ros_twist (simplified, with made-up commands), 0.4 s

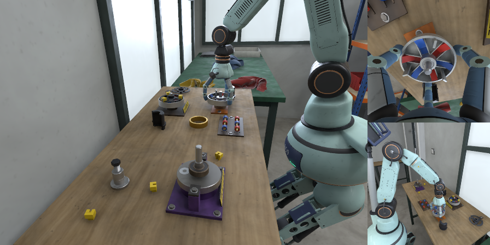R 300 -168 51, 2 0 -100, 48 -88 0, 105, tips 0 -63 148, 53 30 147, -51 28 147. Base. Camera 432 759 388, 3 -90 -44, -100 -2 -3

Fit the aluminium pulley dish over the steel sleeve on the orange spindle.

twist: {linear: {x: 0.000, y: 0.000, z: -0.010}, angular: {x: 0.00, y: 0.00, z: 0.00}}
gripper: {position: 0.090}
thumb: {thumb_x: 0.000, thumb_y: -0.011, thumb_z: 0.001}
index: {index_x: 0.015, index_y: 0.010, index_z: 0.005}
middle: {middle_x: -0.017, middle_y: 0.006, middle_z: 0.005}
cmd_vel: {linear: {x: 0.000, y: 0.000}, angular: {z: 0.000}}
